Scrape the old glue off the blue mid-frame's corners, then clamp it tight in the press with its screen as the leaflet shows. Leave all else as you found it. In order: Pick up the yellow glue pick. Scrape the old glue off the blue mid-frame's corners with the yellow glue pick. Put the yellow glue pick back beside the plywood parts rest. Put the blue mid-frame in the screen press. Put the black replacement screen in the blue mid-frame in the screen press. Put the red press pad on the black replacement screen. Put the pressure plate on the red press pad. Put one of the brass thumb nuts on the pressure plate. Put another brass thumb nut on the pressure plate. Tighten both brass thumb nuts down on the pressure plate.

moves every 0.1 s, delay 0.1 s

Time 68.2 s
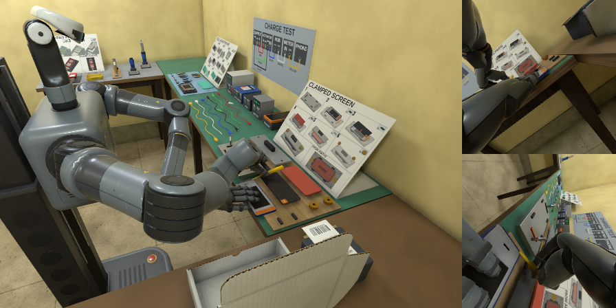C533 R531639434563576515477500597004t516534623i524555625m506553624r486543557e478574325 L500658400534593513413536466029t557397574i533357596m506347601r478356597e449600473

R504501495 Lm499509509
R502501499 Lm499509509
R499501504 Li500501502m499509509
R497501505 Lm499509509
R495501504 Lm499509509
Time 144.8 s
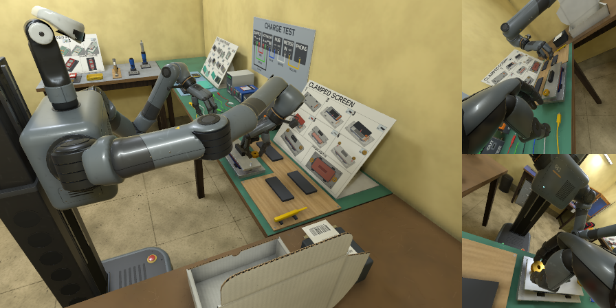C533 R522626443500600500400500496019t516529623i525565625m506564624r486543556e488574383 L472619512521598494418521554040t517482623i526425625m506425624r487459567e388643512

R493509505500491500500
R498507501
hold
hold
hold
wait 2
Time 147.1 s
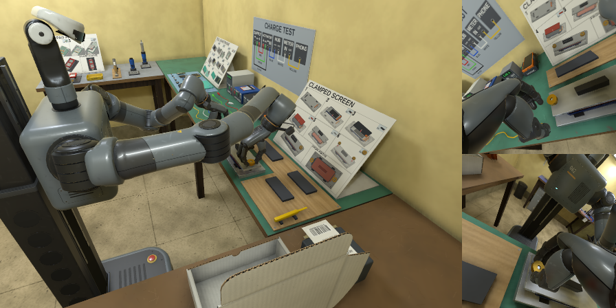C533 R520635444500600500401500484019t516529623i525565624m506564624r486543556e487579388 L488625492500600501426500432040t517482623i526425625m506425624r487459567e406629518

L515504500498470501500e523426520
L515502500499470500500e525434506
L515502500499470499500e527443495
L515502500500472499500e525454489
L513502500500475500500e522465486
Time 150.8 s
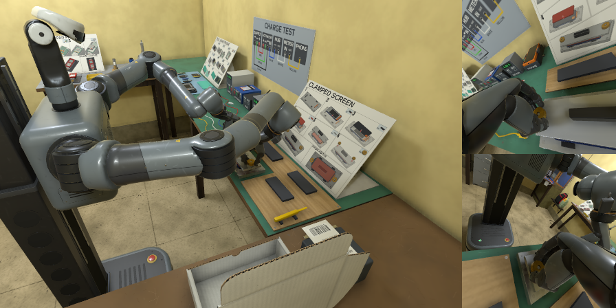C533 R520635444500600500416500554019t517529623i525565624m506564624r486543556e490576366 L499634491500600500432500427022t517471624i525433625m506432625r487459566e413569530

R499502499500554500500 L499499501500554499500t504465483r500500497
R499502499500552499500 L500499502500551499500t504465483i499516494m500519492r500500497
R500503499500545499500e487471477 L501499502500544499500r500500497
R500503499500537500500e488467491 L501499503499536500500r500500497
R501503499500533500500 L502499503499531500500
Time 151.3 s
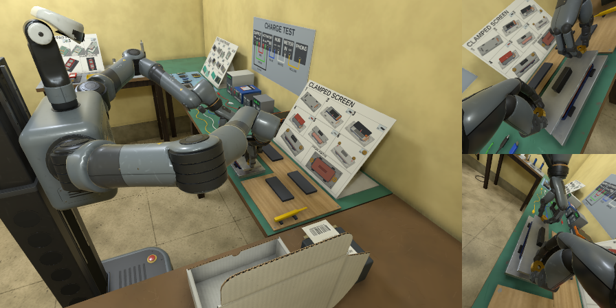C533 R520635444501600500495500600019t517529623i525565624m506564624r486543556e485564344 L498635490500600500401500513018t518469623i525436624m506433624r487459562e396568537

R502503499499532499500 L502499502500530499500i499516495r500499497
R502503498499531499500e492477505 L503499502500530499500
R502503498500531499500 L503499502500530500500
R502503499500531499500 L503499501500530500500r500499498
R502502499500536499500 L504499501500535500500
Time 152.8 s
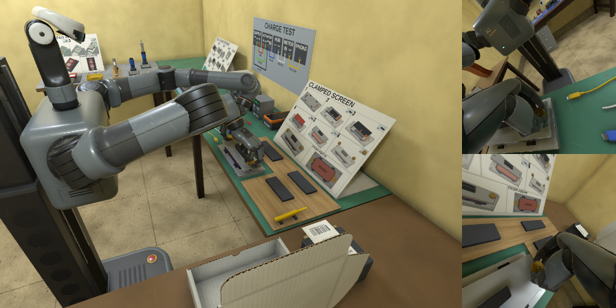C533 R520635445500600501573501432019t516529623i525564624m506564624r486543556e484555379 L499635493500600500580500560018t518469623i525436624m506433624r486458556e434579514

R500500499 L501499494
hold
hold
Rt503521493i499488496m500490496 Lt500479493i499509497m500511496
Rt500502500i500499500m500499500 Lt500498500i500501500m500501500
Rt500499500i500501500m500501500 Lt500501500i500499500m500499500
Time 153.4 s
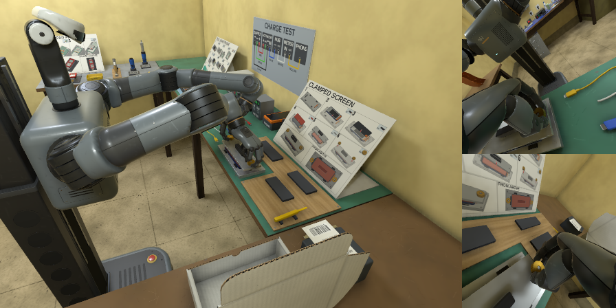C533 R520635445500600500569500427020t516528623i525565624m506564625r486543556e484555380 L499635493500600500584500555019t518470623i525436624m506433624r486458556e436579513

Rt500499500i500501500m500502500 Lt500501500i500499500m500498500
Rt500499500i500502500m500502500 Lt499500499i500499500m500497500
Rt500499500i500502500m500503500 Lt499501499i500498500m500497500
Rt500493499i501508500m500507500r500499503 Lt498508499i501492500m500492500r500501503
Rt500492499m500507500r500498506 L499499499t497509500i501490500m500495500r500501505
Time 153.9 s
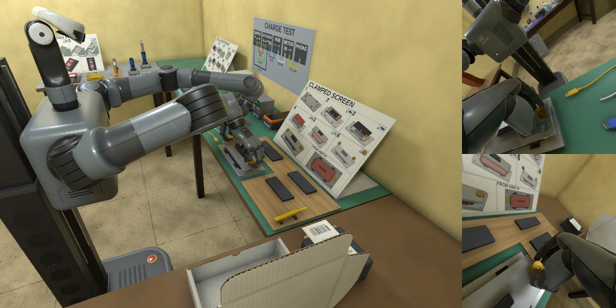C533 R520635445500600501569500427027t516524624i525568625m506568625r486543556e484555380 L499635492500600499584500555027t519474623i525432624m506430624r486458556e436579513

Rt500494500i500504500r500497507 Lt497508500i501494500m500498500r500501505
Rt501499500i500501500r500499506 L499500501t499502500i500499500r500501506
R500500501r500500505 Lt500499500r500501505
Lr500501504
R500500500500496500500 L500500500500496500500
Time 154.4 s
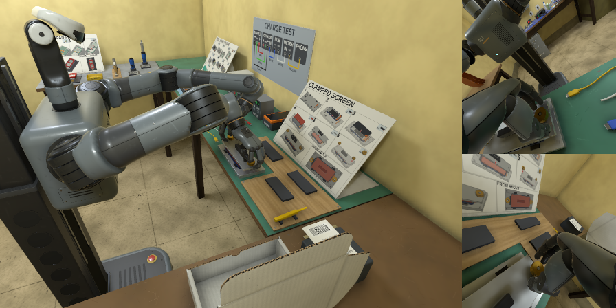C533 R520635445500600501569500427039t517519623i526574625m506574625r487540566e484555380 L499635492500600499584500555039t517481623i526426624m506426624r487460565e436579513

R500500500500477500500 L500500500501477500500r500500501
R500500499500457500500e501490465 L500500500501456500500e477497525
R499499499500447501500 L500499500500446500500
R498499499500444501500e498495451 L499499500499444500500
R498501499500444501500 L499499500499444499500e455490533
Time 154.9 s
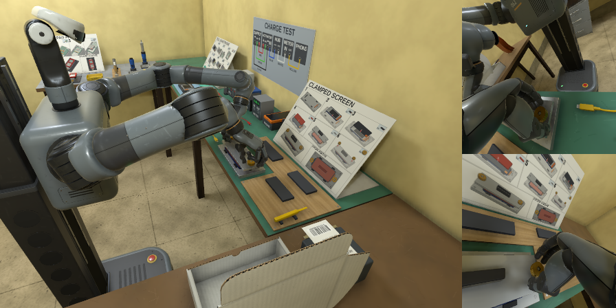C533 R520635445499600500598501482039t517519623i526574625m506574625r487540566e485553368 L499635492500600501535499594038t517481623i526426624m506426624r487460566e427578522

R498501500501444501500 L500500501499444499500
R499500499501445501500 L500500500499445499500e455482521
R500500498501447501500e491500470 L499500500499447499500
R500501498500456501500e491491486 L499499499499456499500e471474507
R500500499501465501500 L499499498499466499500e481471500
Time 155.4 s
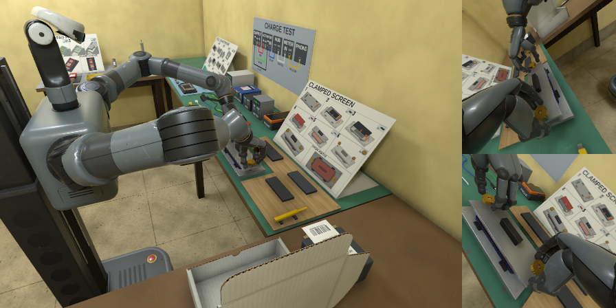C533 R519636445499600499574501567039t517519623i526574625m506574625r487540566e482553347 L499635492499600502447498585038t517481623i526426624m506426624r487460566e404570534

R500500500501470501500 L499500499499471499500e489473496
R500500500500471501500e501502500 L500500499499471499500
R499500500500470501500 L499500499500471499500
R499499500500469501500 L499500499500470500500
R498499500500468501500 L500500499500470500500
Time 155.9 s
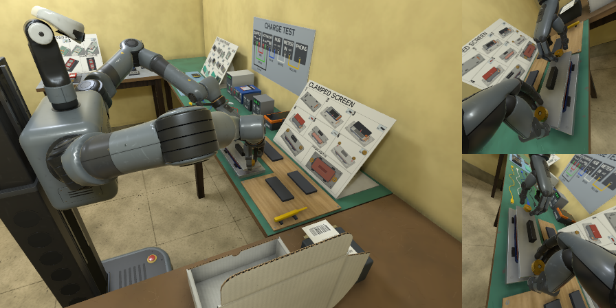C533 R519635444500600500520500598038t517519623i526574625m506574625r487540566e481553346 L498635492499600501407499536038t517481623i526426624m506426624r487460566e397558533

R499499500500465501500 L501500499500466499500
R500499500501457502500 L501500499500458499500
R500499500501450502500e514532529 L501500499499451499500e521502494
R501500500501446501500 L501500499500447500500
R502500500501445501500e509521552 L502499499500445500500e541497481
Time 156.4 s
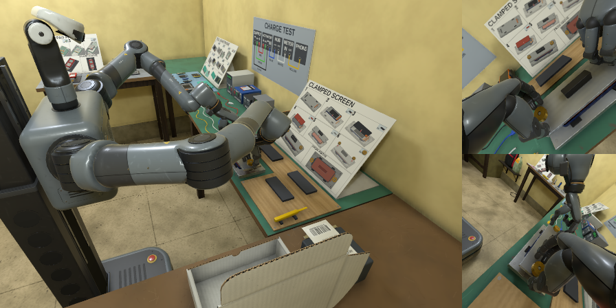C533 R520635444500600500447500585038t517519623i526574625m506574625r487540566e488569351 L499635492500600500407500462038t517481623i526426624m506426624r487460566e401560533

R501500500500444501500 L501500499500444500500
R501500501500444500500 L501500499501444500500e545499472
R501501501499444499500 L501500499501444501500
R501500501499451499500e490504553 L500499499500451501500
R500500500498472500500 L499500498500472501500
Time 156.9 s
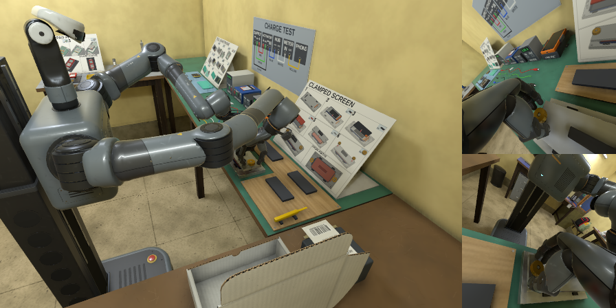C533 R520636444499600502400499499038t517519623i526574625m506574625r487540566e489578380 L500635492501600500484500401038t517481623i526426624m506426624r487460566e423560521

R500499499498491499500
hold
hold
hold
hold
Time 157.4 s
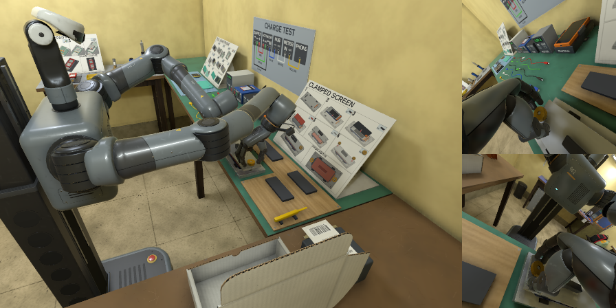C533 R520636444499600501401499483038t517519623i526574625m506574625r487540566e487578388 L499634491500600500499500400038t517481623i526426624m506426624r487460566e428561517

hold
R500499500
Rt500503500i500497500m500496500 Lt500497500i500503500m500503500
R498499500t500504500i500495500m500495500 L499500501t500496500i500504500m500505500
R497499499m500495500 Li500504500
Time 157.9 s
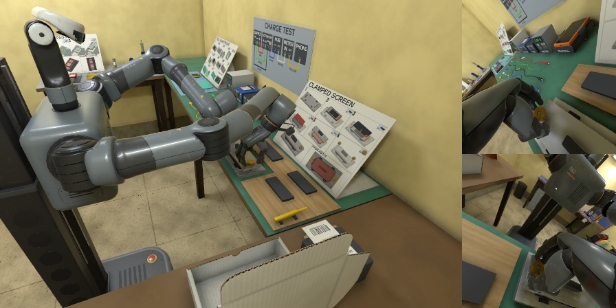C533 R520635444500600500401500483035t517520623i526572625m506572625r487540566e487578388 L499635491500600500499500400036t517480623i526427624m506428624r487460566e428561517

R498499499499500499500t500504500i500495500m500494500 L500500500500499500500t500496500i500504500m500505500e500497499
Ri500495500m500495500 L500500500i500504500m500505500
R500500500500500500500t500503500i500495500m500494500 L500500500500500500500t500497500i500504500m500502500
Rt500498500i500495500m500494500 Lt500497500i500504500m500499500
Ri500495500m500499500 Lt500497500i500504500
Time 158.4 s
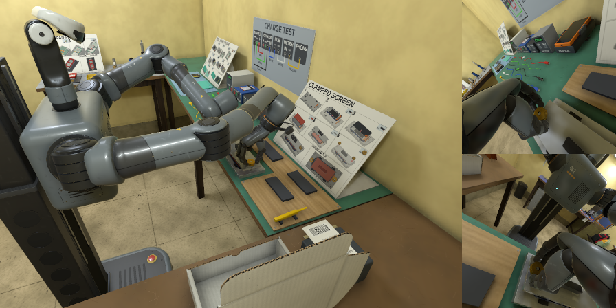C533 R520635444500600500401500483024t517524623i525565625m506564625r487540566e487578387 L499635492500600500500500400025t517475623i525433624m506432625r487460566e428561517

R500500500500507500500t500503500i500499500m500498499 L500500499500507500500t500496500i500499500
R500500500500527499500t501520495i499492497m500491495r500500498 L500500500500527500500
R499500500500546499500t503533489i499485494m500484492r500500497e509494454 L499500500500546500500t500499500i500503500m500502500e469495524
R498500499500554500500t504538484i498481492m500481490 L498500500500554500500t501486496i499509498m500508497r500500499
R498499500500556500500m500481491r500500497e501487441 L498500501500556500500t502472489i499516495m500515494r500500497
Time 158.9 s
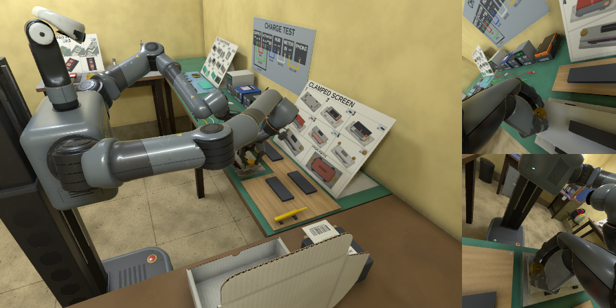C533 R520635444501600499404501529020t516526623i525562624m506563624r487540564e490577377 L500635491500600500454500411023t518472624i525434625m506432625r487460566e421560522

R498500500500556500500t507537485m500480491r500500497 L498500502500556500500t504463483i498520493m500518492
R497500500500556499500e491478447 L498499502500555499500r500500497e458501519
R497501500500554499500t508537484r500500497 L498499503500553499500r500500497
R498501499500551499500e485469468 L499499504500550499500m500517493e475494506
R498502499500543500500 L500499504500542500500t503465484r500500497e488490500
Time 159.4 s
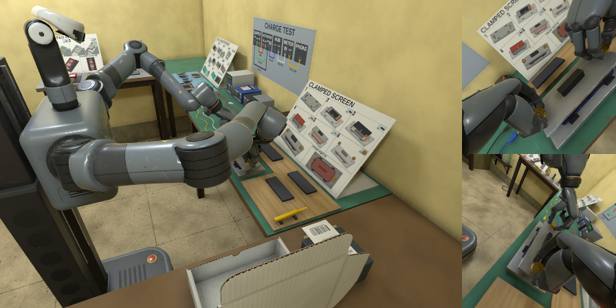C533 R520635445501600499465502594019t514527623i525562624m506563624r487540561e487567350 L499635491499600500402499482018t518470623i525436624m506434624r487460562e400560533

R498502499500535500500r500501498e487468493 L501499504500533500500e496491498
R499502499500531500500e487465502 L501499504500529499500i498519493r500499497
R500502498500530499500 L502499505500529499500
R500502498500529499500t509536485i498481493m500479490r500501499e491479505 L502499505500528500500e506511502
R499502499500529500500e499500496 L503499504500527500500r500499499e508518504
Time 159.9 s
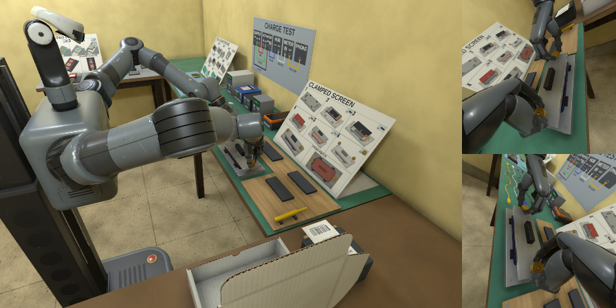C533 R519634445501600500534500594019t516528623i525563624m506563625r487541558e481550347 L498635491500600500413500550018t519470623i525436625m506434624r487459558e398557533

R499502500500528500500e505516491 L503499504500527500500e511517502
R499501500500531499500e508520494 L503499504500531500500e516516499
R499501501500541499500 L503499503500540500500e527519495
R499501501500550499500t504535485i498478492r500501499 L504499503500549500500
R499500501501554499500 L504499502500554499500
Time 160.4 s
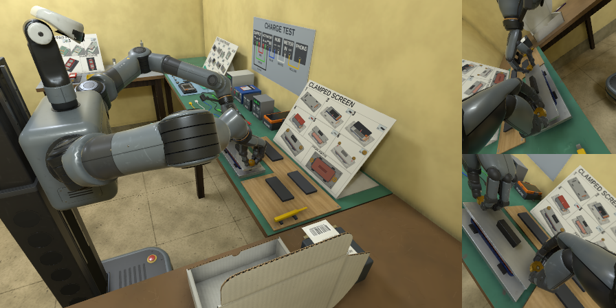C533 R519635445500600500583500555019t519528623i525564625m506562625r487542557e482554347 L498635492499600501459499591018t519470623i525436625m506434624r487458557e405566533

R500500502501555499500e507497544 L504499501500555500500e546518476
R500500501500555499500 L505499501500555500500e547513469
R500499501499555499500 L505499500500556500500e546511464
R500499501499555500500e499503552 L504499499500556500500e541508462
R500499501499550500500e496503546 L504499498500551500500e532504466
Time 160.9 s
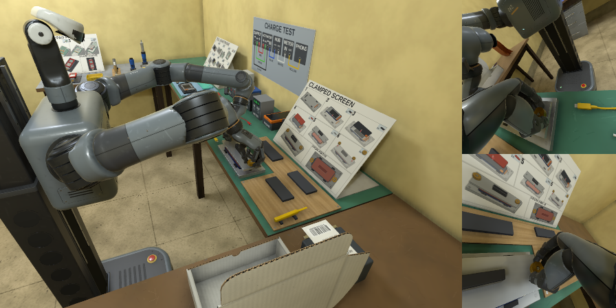C533 R520635445500600500591500458019t518527623i525563625m506562625r486543556e485554368 L498635493500600500557500582018t519469623i525436625m506434624r487458557e428575521

R499499501499531499500 L503499497500531500500
L502499497501511500500t501465483r500499499
hold
hold
R500499501500500500500t503526491i499485495m500485493 Lt501475490i499514495m500513495
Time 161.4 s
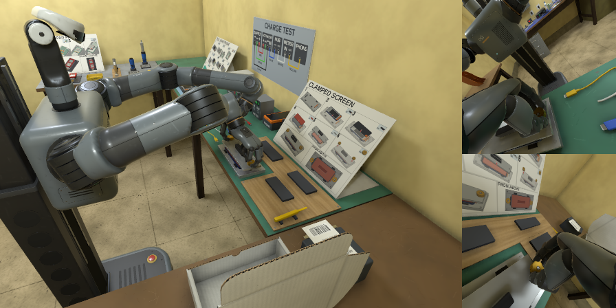C533 R520635445500600499569499428019t518528623i525563625m506563625r486543556e484556381 L499635493500600500583500556018t517469623i525436625m506433624r486457556e436576512

Rt501508498i500496499m500495498 L502499496t501492498i500504499m500504499
Rt500499500i500501500m500501500 Lt501501500i500499500m500499500
R500499501501496500500t500499500i500501500m500501500 L502499497500496500500t501501500i500499500
R500499501501477501500t500499500i500501500m500501500 L502499497500477500500t500501500i500498500m500499500
R500500500500457501500t500498500i500502500m500501500e501490466 L501499498499457499500t499502500i500499500m500498500e476496527
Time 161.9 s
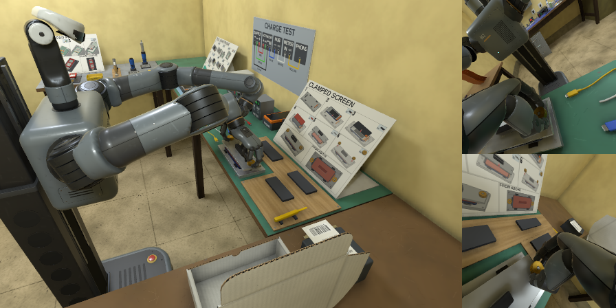C533 R520635445500600500573500432024t518525623i525566625m506566626r486543556e484555380 L499635492500600501580500560023t519472623i525433625m506432625r486457556e436576512

R499501500500447500500t500495500i501506500m500506499r500499502 L499499500499447499500t499507500i500495500m500494500r500501502
R498501500500445500500t499492500i501509500m500509499r500498506 L499499500499444500500t498510500i501493499m500493500r500501505e458491535
R499502499500444501500t499494500i501507499r500497506e496500450 L499500500499444500500t499507500m500496500r500501505
R500501499500444502500t499498500r500498507 L499499500499444500500t499503500i500497500m500499500r500501505
R499500499500445501500t500501500i500501500m500501500e493503459 L499499500499445499500i500501500r500501505e455479520
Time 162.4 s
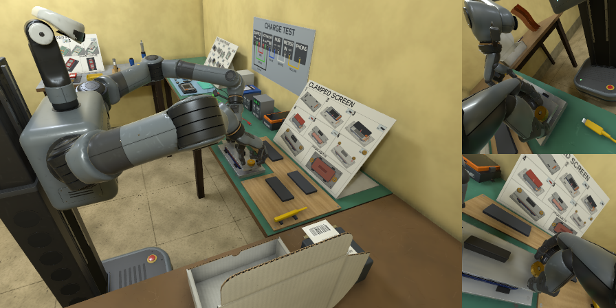C533 R519635445500600499597500523040t517518623i526574625m506574625r487540562e484553358 L499635492499600501494499600039t517481623i526425624m506425625r487458561e418572528

R499501498500448501500r500500503 L499499500499447499500r500501504
R499501498500456501500t500501500r500500502e493494484 L499499499499456499500i500501500r500501503
R500501498500465502500e493488497 L499499499499466499500e482478501
R500500499500470502500 L500500500500471499500r500500501
R499501500500472501500 L500500500500472499500
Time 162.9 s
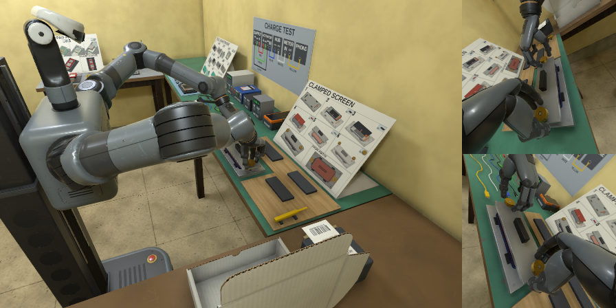C533 R519635445500600499549501587039t517519623i526575625m506574625r487540566e481551346 L499635492499600500423499564039t517481623i526426625m506425625r487460566e401561533

R499500500501471501500e506515497 L500500499500471500500e493486497
R499500500500470501500e511531492 L500500498500470500500e496488496
R499500500500469501500e512540492 L500500498500470500500
R499499499500466501500e513542500 L500500499500468500500
R499499499501459501500 L500500500499460499500
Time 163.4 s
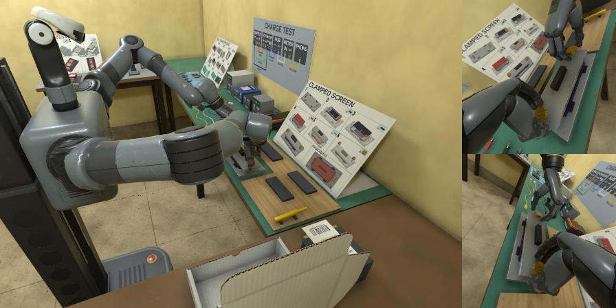C533 R519635445501600499498501600039t517519623i526575625m506574625r487540567e484561344 L499635492499600501401499514039t517481623i526426625m506425625r487460567e398555532

R500499500501453501500 L501500499499454499500
R501499500500448501500 L501500499500449499500e529497488
R502500499500445501500 L502500499500446500500
R502500499500444501500 L502499500500444500500e543495475
R501501500499444501500e499506563 L501500500500444501500
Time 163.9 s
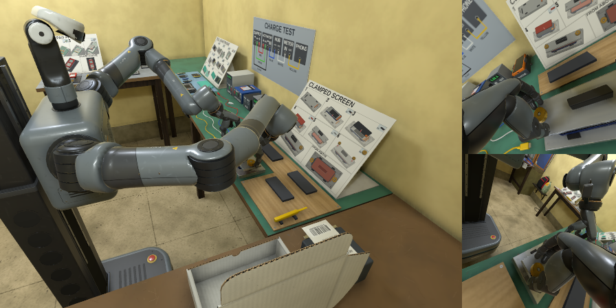C533 R519635444500600501420500560039t517519623i526575625m506574625r487540567e490577359 L499635491500600499427500431039t517481623i526426625m506425625r487460567e409555528

R501500501499444500500 L500499500501444501500
R501499501499448499500e490500555 L500499499501448501500e537503470
R501499500498468499500 L499500498500467501500
R501499499498488499500 L499499498500488501500
R500499499 L499500499
